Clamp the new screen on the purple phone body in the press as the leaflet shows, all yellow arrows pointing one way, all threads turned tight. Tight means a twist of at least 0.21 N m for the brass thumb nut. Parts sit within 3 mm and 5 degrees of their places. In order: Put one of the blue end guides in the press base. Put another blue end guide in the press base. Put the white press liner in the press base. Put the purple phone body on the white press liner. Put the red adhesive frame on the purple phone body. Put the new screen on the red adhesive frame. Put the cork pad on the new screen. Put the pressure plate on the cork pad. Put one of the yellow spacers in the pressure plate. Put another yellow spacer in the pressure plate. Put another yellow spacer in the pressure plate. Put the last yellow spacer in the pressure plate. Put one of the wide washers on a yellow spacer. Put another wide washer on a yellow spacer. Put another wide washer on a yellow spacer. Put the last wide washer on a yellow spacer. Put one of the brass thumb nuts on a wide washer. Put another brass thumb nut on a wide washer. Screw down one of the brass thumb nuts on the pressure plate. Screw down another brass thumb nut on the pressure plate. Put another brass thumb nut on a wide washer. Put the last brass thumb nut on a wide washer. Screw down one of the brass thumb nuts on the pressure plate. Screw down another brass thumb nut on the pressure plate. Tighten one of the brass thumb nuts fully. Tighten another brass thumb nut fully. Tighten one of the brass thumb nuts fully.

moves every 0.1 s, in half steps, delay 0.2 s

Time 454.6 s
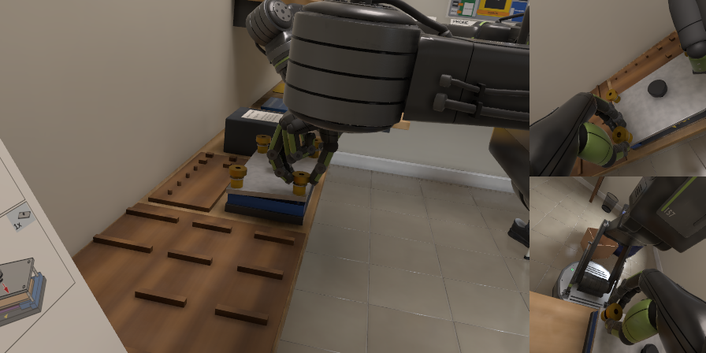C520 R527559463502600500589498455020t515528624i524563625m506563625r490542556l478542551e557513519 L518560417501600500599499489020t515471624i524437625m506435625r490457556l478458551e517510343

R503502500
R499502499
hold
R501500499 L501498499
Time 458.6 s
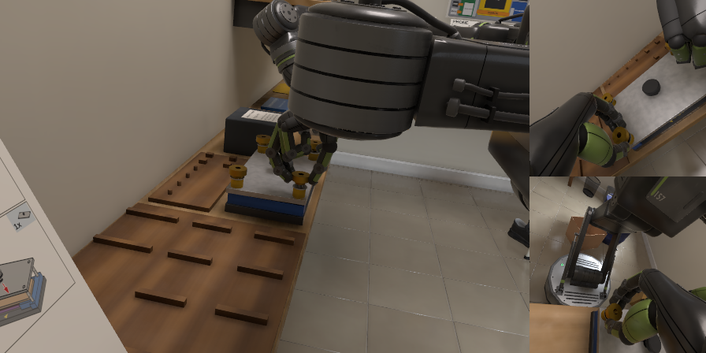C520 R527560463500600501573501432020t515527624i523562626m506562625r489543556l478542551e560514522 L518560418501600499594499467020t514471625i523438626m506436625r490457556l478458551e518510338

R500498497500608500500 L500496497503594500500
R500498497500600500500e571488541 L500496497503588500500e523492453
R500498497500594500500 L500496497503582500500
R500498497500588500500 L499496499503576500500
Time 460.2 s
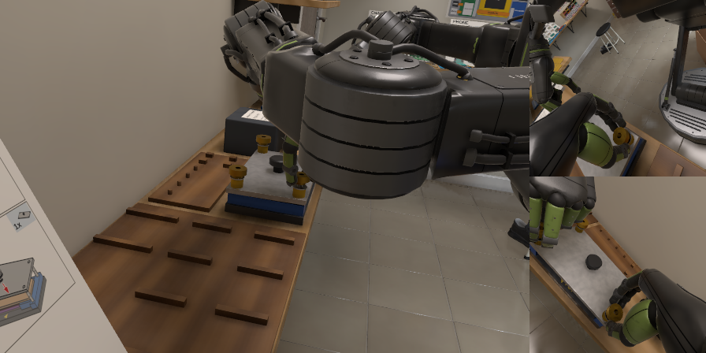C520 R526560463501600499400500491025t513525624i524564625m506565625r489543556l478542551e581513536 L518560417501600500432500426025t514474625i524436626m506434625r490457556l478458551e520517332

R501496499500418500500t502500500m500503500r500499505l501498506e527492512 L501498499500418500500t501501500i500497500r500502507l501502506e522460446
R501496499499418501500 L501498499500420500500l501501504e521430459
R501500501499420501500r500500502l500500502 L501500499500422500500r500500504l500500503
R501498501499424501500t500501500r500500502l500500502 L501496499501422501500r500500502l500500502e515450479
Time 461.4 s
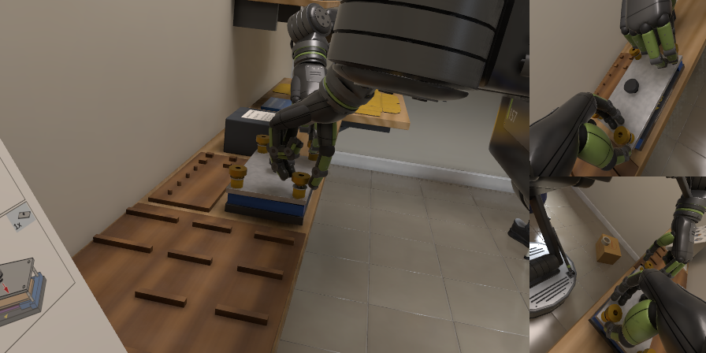C520 R526560463501600500520500402033t515523624i524571626m506571625r490541565l479539559e577514534 L517560417502600500581498442033t515477625i523429626m506429625r490459566l479460559e523500327

R503498500500394500500t500502500i500497500m500498500 L501498499497394500500t500496500i501503500m500502500e483478612
R503498500500422500500i500494500m500491500 L504498499497422500500t500494500i501505500m500505500e496466585
R501498499501460501500t500499500m500496500 L503496497499458501500t500494500i500506500e504466545
Rt500499500i500494500m500495500 L503498497499488501500t500499500i500506500m500505500
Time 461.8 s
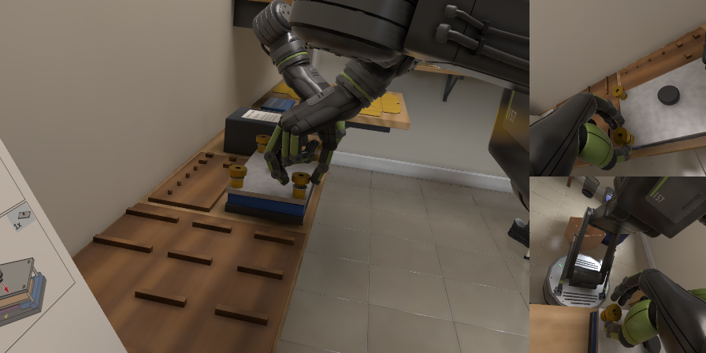C520 R527560463500600499584499445031t515524624i524569626m506570625r490540566l479539559e561515522 L517560417501600500599499515030t515475625i524431626m506431625r490459566l478461560e517497349

R503498497503506500500t500502500i500499500m499500500 L501498499499506499500i500505500m500505500
R501498499503520500500t500508499i500498499m500498499r500501499l500501499 L501498499499518499500t501495499i500501500m500501500
R501498499500528500500t500505500i500498500m500497500r500501500l500500501 L501498499500528500500t501490498i499502499m500501499r500500498l500500499
R501498499500532500500i500497500m500499500 L501498499500534500500t501485496i499504498m500502498r500500497l501500497
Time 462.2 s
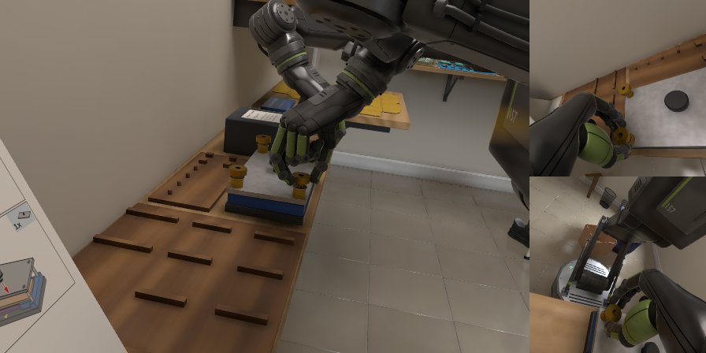C520 R527560463500600501587500450025t515524624i524564626m506564625r490540566l479539559e558515520 L517560417501600500597499522023t515475625i524437626m506437625r490459566l478461560e518492354

R503498497500534500500t502507498i499495499m500497499r500500498l500500499 L501498499500534500500t501485496i499506498m500504498
R501500499500534500500t503514496i499493498m500496498r500500497l501500497e520494519 L501498499500534500500t500485496i499507498r500500497l501499497
R501500499500536500500m500496498 L499498499500534500500r500500497l501500498e505498463
R501498499501560501500t503515497i499493498m500495499r500500497l501501497 L499498499501558499500l500500498
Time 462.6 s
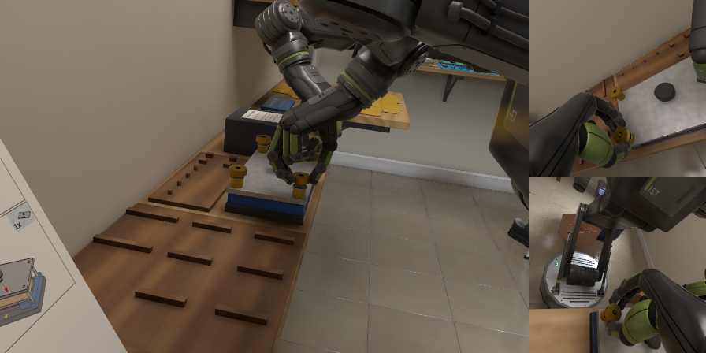C520 R527560463500600500572500431021t514526624i524562625m506561624r490541565l478539559e562515523 L517560417501600499600499498020t516472624i524436625m506437624r490459564l479460557e518493348

R501498499501590501500t504514497i499492498r500500497 L500498500501592499500r500500497l500500498e521508403
R501498499500602500500l501501498 L501498499501602501500l500500498
R501498499500596500500r500500497l500500498 L501498499501594501500
R503500500500588500500 L501498499501588499500r500499497l500499498e525504440
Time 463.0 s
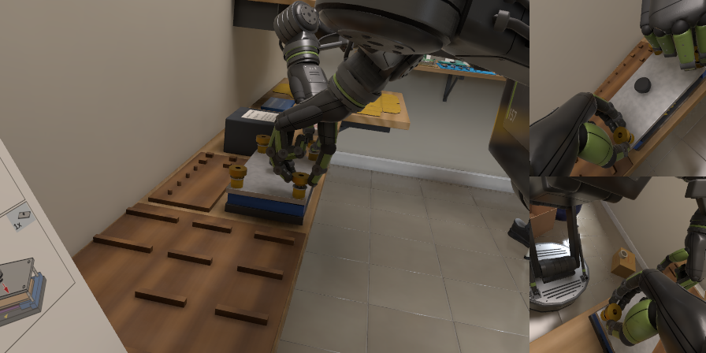C520 R526560463500600501528501404019t513527624i524561625m506560624r490541561l479540555e571514531 L518560417502600499586498448020t515472624i524436625m506437624r490459560l479460554e521493335

R503500500500578500500t505515496r500501497l500500498 L501498499501580499500
R503498500500572500500 L501498499503572500500
R504500499500570500500 L501498499503570500500r500499499l500499499
R504500499500570500500r500501498l500501499 L501498499503570500500e496540493
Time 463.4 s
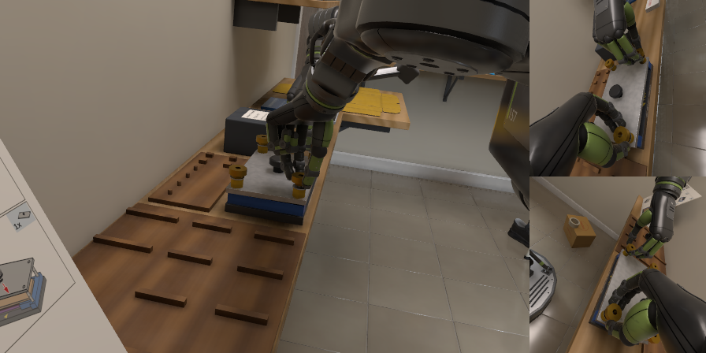C520 R526560463501600500466501406019t513527624i524561626m506560624r490541558l479540553e584512538 L518560417501600498539498408020t515471624i524436625m506437624r490459557l478459552e526494322

R504500499500574500500 L503498500501572499500e486574503
R503500497503574500500 L503496500501574499500r500499499e480594517
R503500497503580500500 L503498500501582499500
R504500499501590499500t506514496i498492497r499501499l500501499 L503498500501590499500
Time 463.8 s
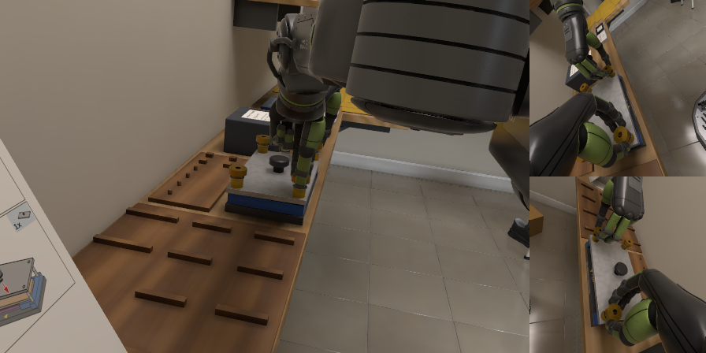C520 R526560463501600499423500436019t513527624i524561626m506561625r490542556l478541552e589511540 L518560417500600499487499401020t515471624i524436625m506437624r490458557l478458551e525503321

R503500497500580500500t503508499i499496499m500497499r500501500 L504496499501580499500t500493498i499504499m500502499
R504500496501550501500t500501500i500499500m500499500r500499500l500500501e460536481 L504496499500550497500t500499500i500501500m500501500e489512528
R504498496501522501500t500498500i500502500m500502500r500499500l500499501 L504498499499522499500t500502500i500498500m500498500
Rt500496500i500504500m500504500 Lt500504500i500496500m500496500
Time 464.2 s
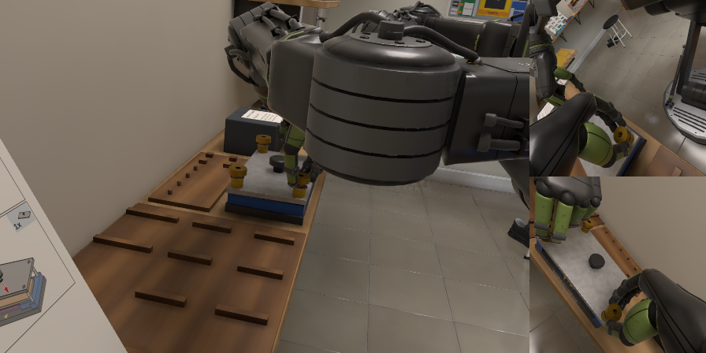C520 R526560464501600499401501488020t513526624i524562626m506561624r490543556l478542551e583510537 L518560417500600500435500424021t515472624i524436626m506436624r490457556l478458551e520514330

Rt501494500i500509500m500508500r500500502l500500501 L504498499500502500500t500505500i500494500m500494500r500501502l500501501
Rt502496500i500508500m500509500r500500504l501498503 Lm500495501r500500504l501502503
Rt502500500i500505499r500499503 Lt500502500i500498500r500501503l501503504
Rm500502500r500499506l501498503 L500498500r500502506l501501505
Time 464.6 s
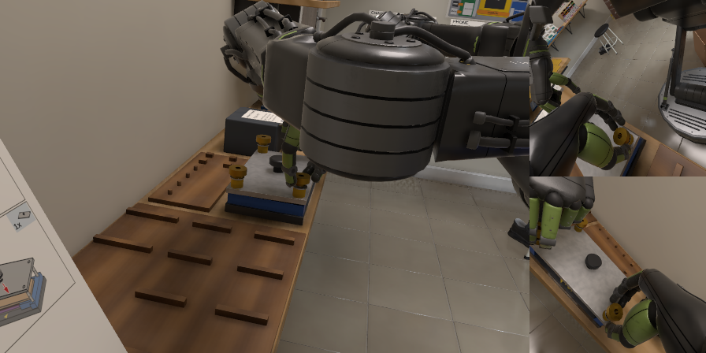C520 R526560463501600499400501494031t513522624i524568626m506567625r490542557l478541552e581514536 L518560417501600500430500428030t515476625i524431626m506431625r490458557l478459552e519514332

Ri500499500l501499503 Lt500499500r500502505
R500498500r500500504l501500502 L500498500r500501505l500501503
Rr500500502l501500502 L500498500l500500502
Rr500500502l500500502 Ll500500502
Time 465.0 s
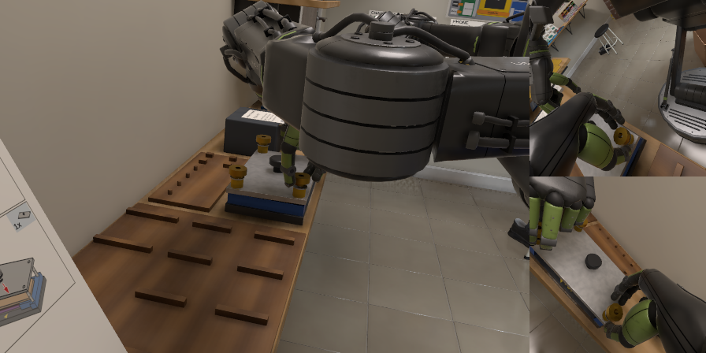C520 R526560463501600499400501494033t515523624i524571625m506571625r490540563l479538557e580514536 L518560417501600499430500428032t515477625i524430626m506430625r490460564l479461557e519514332

hold
hold
R500498500500496500500l500501501 L503498500500494500500
R500498500500484500500 L503498500500482500500
R501498499500454500500 L501498499499452501500
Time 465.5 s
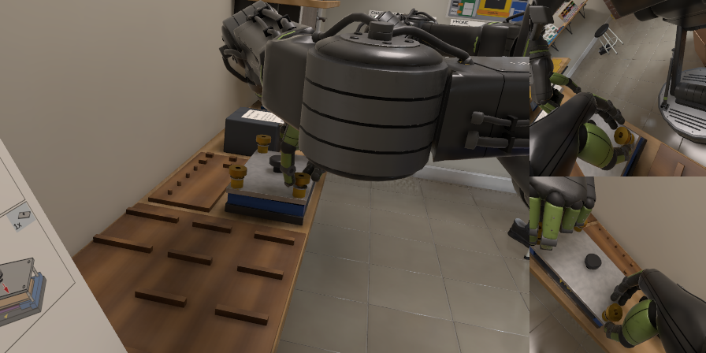C520 R526560463501600499400501493033t515523624i524570626m506571625r490541566l479538559e580514536 L518560418501600499431500428032t515476625i524430626m506430625r490460566l479461559e519514333

R503498497500424500500e544488521 L500498497499424501500
R503498497500416500500 L501498499500416500500e523456450
R500496497499422501500 L501498499500422500500e521422464
R499496499497426500500 L499496499501426501500e519412480
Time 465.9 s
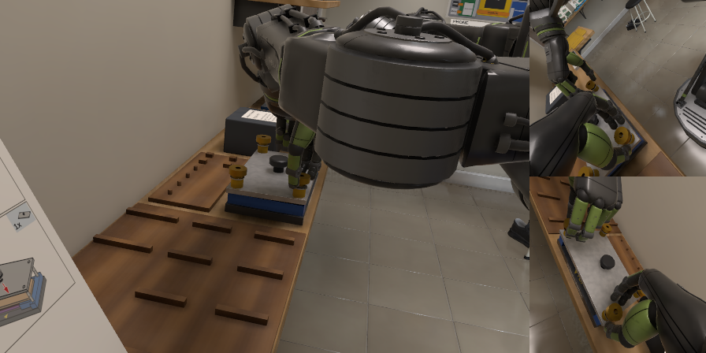C520 R526561463501600501411502455033t515523624i524570626m506571625r490541566l478539560e586513539 L518561418501600499465499406032t515476625i524430626m506430625r490460566l479461559e522513326

R501500499497430500500 L501500499500430500500
R501496499499432501500 L501496499500432500500e509452503
R504498499499432501500 L501498499500432500500
R503498497499430501500e463502484 L501498499500432500500
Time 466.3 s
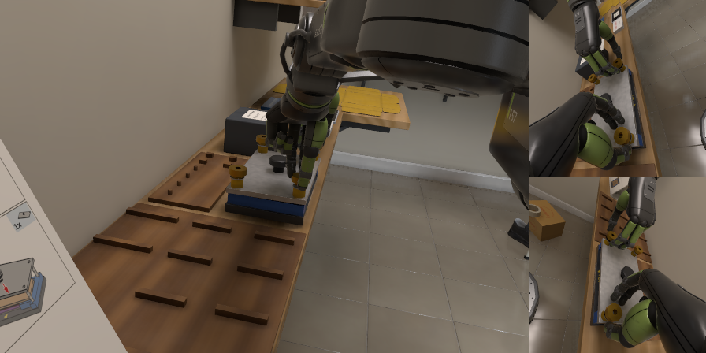C520 R526560463501600500447501415033t515523624i524570626m506571625r490541566l478539560e588513539 L518560418501600499519499402032t515476625i524430626m506430625r490460566l479461559e526497321

R503498497500424500500 L501498499500424500500
R501496499500418500500 L501498499501416501500
R504498499500408500500 L500496500501408501500e474486570
R504500499499396501500 L500498500500396500500
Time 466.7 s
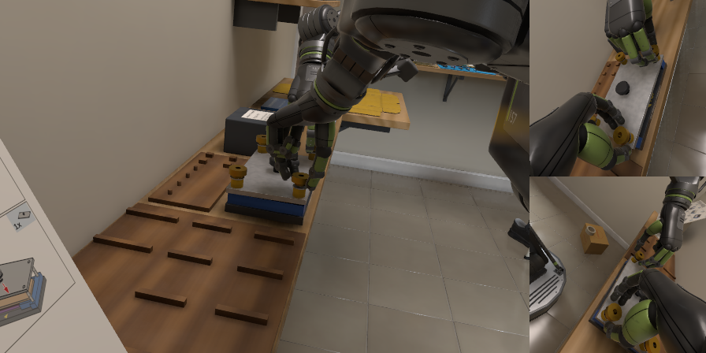C520 R526560463501600501498501400033t515523624i524570626m506571625r490541566l478539560e581514536 L518560417502600499567498426032t515476625i524430626m506430625r490460566l479461559e525493325

R503500500499390501500 L500498500499390501500e473486614
R503500500500392500500 L501500499497390500500
R501496499501412501500t500505500i500494500m500491501 L503496497497410500500t500494500i500506500m500505500
R501496499501450501500e466492467 L504496499497448500500
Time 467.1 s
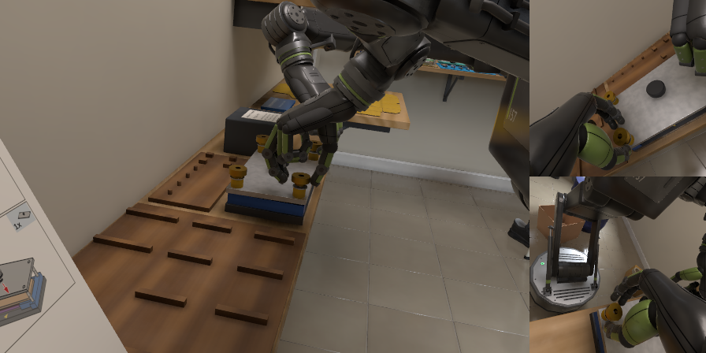C520 R526560463500600500569500427033t515523624i524570626m506571625r490541566l478539560e565516527 L517561418501600500600499493032t515476625i524430626m506430625r490460566l479461559e520491343

R501498499503482500500t500505500i500494500m500495500 Lt500499500i500506500m500506500
R501498499503502500500t500504500i500496500m500497500 L503500497500502500500i500505500m500505500
R501500499501528501500t500503499i499498499m500497499 L500500497500526500500t501493498i500502499m500501499e502492475
R501500499500564500500t501508498i499496498m500495498r500500498l500500498 L501500499500564500500t501488497i499503498m500502498r500500498l500500498
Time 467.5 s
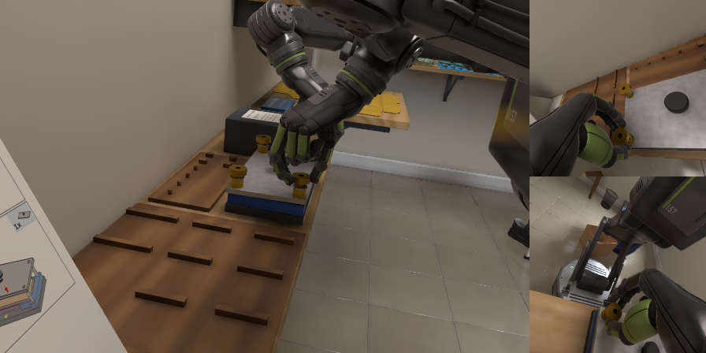C520 R526560463500600500588500453023t515527625i524564626m506564626r490541566l478539560e558515519 L517560417501600500597499525024t514475625i524436626m506435626r490460566l479461559e518491355

R501498499500594500500t502513496i498493498m500493497r500500497l501500497 L503498500500594500500t501487497i499503498m500502498r500500497l501500497
R501498499501610499500t503514496e574498561 L501498499500610500500t500487497i499504499m500504499e521508387
R501498499500610500500i499493498m499493497r500500497l501501497 L501498499501610499500t500487497i500505499m500504499r500500497l501499497
R501498499500598500500r500500497 L501496499503600500500t500485496i499506498m500505498r500500497e530508412
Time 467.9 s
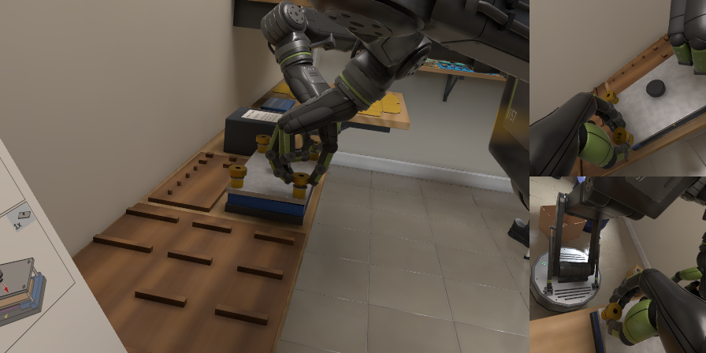C520 R526560463500600501553501415019t514528624i524563625m507562625r490540563l479539557e565516526 L517561418501600499597498474021t516472624i523437625m506436624r490460563l479461557e519491344

R501498499500588500500l500500498 L500498500503588500500l500500498e526494439
R501496499500580500500t504514496m500494498r500500497l500500498 L500498500500580500500t499486496i499506498r500500497l500500498
R501496499501572501500 L499498499501572499500l500500498
R501498499501566501500r500501497l500501498 L500496500503566500500
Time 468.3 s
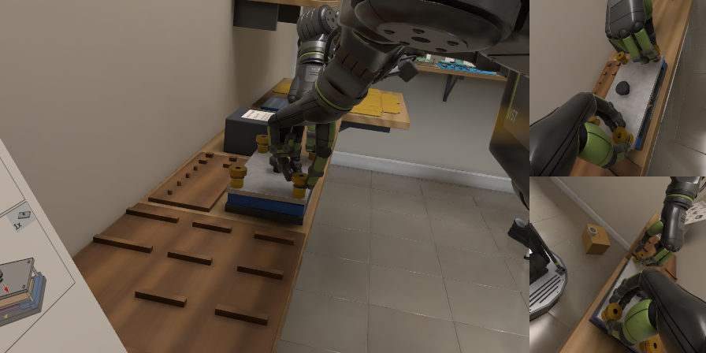C520 R526560463501600501485501401019t514528624i524562625m506561625r490540560l479540555e580514536 L518561418501600498556498417020t516472624i523437625m506437624r491460560l479460554e525491326

R501498499499566501500 L500496500503564500500r499499498l500499498
R501498499500568500500 L500496500503568500500e490558493
R501498499501572501500r499501499l500501498 L501496501503572500500e483588500
R500498497501574501500 L500496500503574497500t498486496r500499499l500499499e479596519
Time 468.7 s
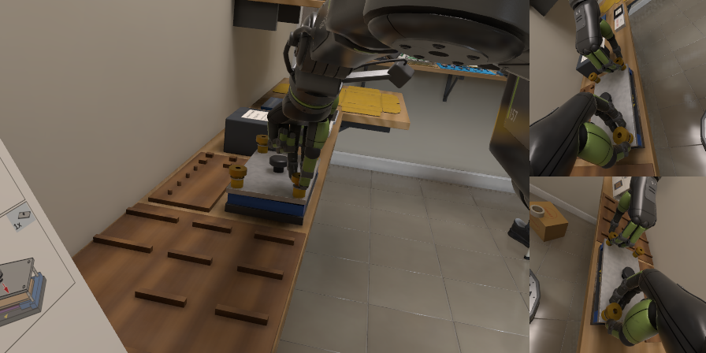C520 R526560464501600500439501421019t514528624i524563625m506561625r490541557l478541552e588512539 L518561418501600498509498400020t516472624i524437625m506437624r490459558l479459552e526493322

R501498499500580500500 L500496500501582499500
R501498499501590499500t503513497i499495499m500495498r500501499 L501496501501592499500t498488497i499505499m500504499
R500498497501572501500t501506499i500498499m500498499 L501496501501574499500t499495499i500502500m500502500
R500496497500540503500t500499500i500501500m500501500r500499500 L501496501501540499500t500501500i500499500m500499500r500501500l500501500
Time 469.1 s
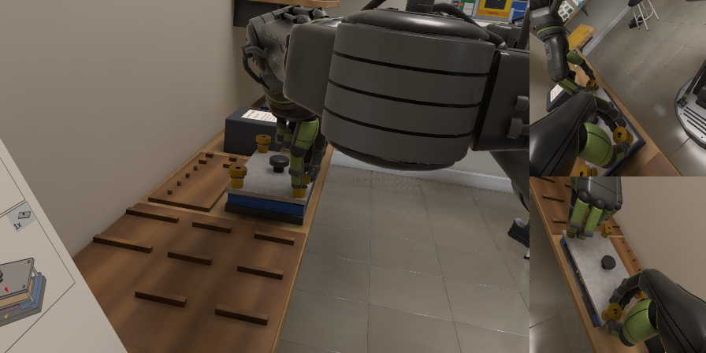C520 R526560464502600499406502467019t514528624i524563625m506561625r490542557l478542551e587512539 L518561417500600498453499412020t515471624i524437625m506436624r490458556l478458551e522510325

R501496496501512501500t500498500i500503500m500503500r500499501e487530493 L501496501501512499500t500503500i500498500m500498500
R501498496503494500500t501496500i500505500m500505500l500500501 L501496501501494499500t500504500i500496500m500496500
R501500499500464500500i500505500 L503498500500464500500m500496500
R501498499500432500500i500503500e547488523 L501498499499430501500
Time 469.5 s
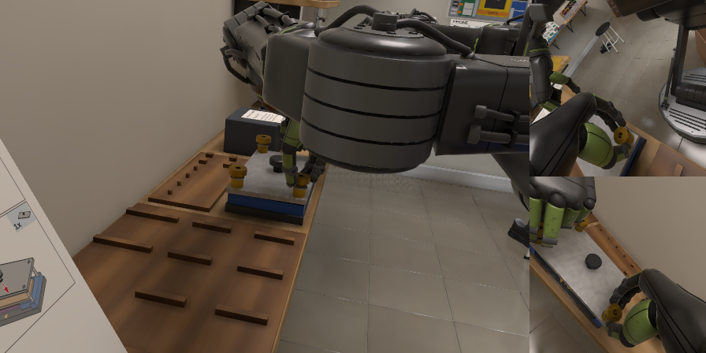C520 R526560463501600499400501491024t513525624i524564625m506563625r490541557l478542551e581514536 L518561418501600499432500427025t516474625i524435625m506435625r490459556l478459551e519513332

R503496497500418500500t501500500i500502500m500505500r500500502l500500501 L501498499499418501500t500501500i500499500r500500503l501500501e523458447
R501494499499422501500t501501500i500502500r500500504l501498505 L501496499501422501500t499501500i500498500m500499500r500501504l501501505e522430463
R500496500497426503500r500499503l501499504 L501498499501428501500m500499500r500500507l501501504e521414478
R500498500499430501500r500497504l501497504 L501498499500430500500r500500505
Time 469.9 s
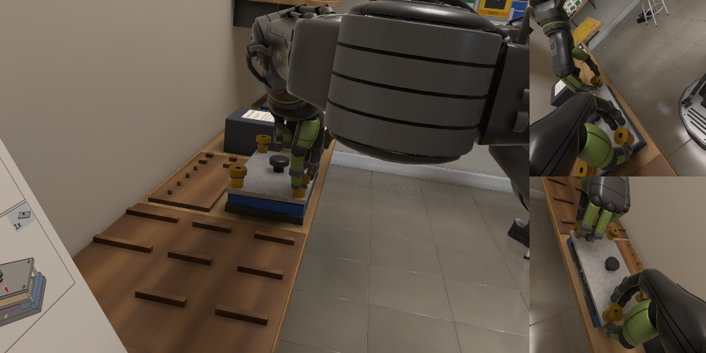C520 R526560463502600501416502446031t514523624i524568625m506568625r490541558l478542552e587514539 L518561418501600499475499403030t516477624i524432625m506431625r490460558l478459552e523509324

R501500499499434501500r500498504l501498503 L501498499501434499500m500499501l500500502e514440500
R503498497497436500500 L501498499500436500500r500500502
R503498497500436500500e470500488 L501498499500436500500r500500502l500500502
R501498499500430500500r500501501l500501501 L501498499500430500500r500500502l500500502
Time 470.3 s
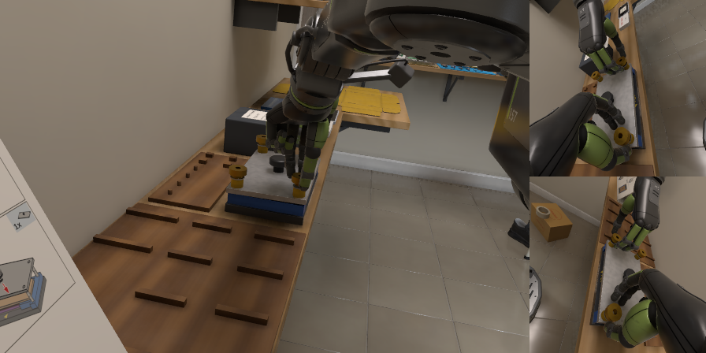C520 R526560463501600500453500412032t515523624i524570625m506570625r490539563l479538557e588514539 L518561418501600499525499403032t515477624i524430625m506430625r490460564l479460556e526493322

R501496499500422500500r500501501 L499498499500422500500
R504498499500416500500r500501501l500501501 L499498499500414500500l500500502e480492555
R504498499499404501500r500500501 L500498500499404501500
R503498500499392501500r500500501e421504446 L501496499499392501500e475484606
